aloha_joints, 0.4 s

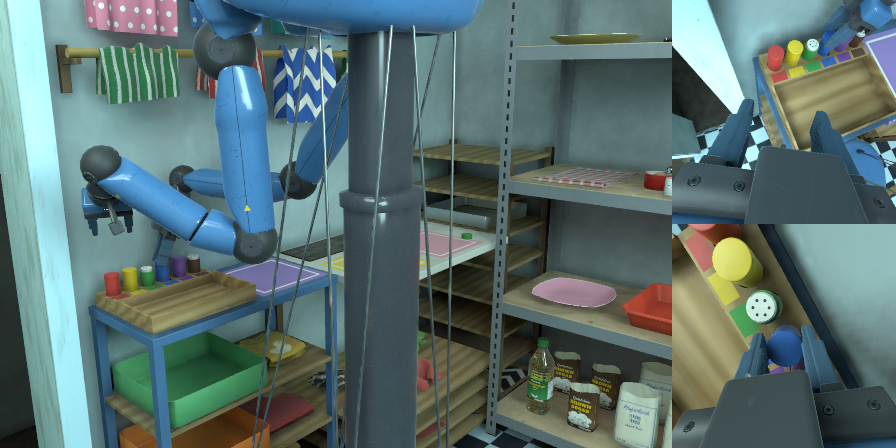R joints -27 26 69 14 -80 -43, 562 93 824, 12 32 -94, 94 -35 0, 36. L joints 45 -11 137 45 -105 -55, 388 309 986, 61 -36 -71, -50 -86 0, 60. Torso joints 688. Base. Camera -889 970 1323, 66 -71 -24, -74 -68 -1
[0.790, -0.201, 2.390, 0.793, -1.841, -0.954, 0.64, -0.478, 0.455, 1.204, 0.239, -1.397, -0.747, 0.38, 0.688, 0.000, 0.000, 0.000]

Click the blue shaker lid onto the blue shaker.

[0.791, -0.201, 2.390, 0.793, -1.840, -0.954, 0.64, -0.478, 0.456, 1.197, 0.239, -1.391, -0.749, 0.51, 0.688, 0.000, 0.000, 0.000]
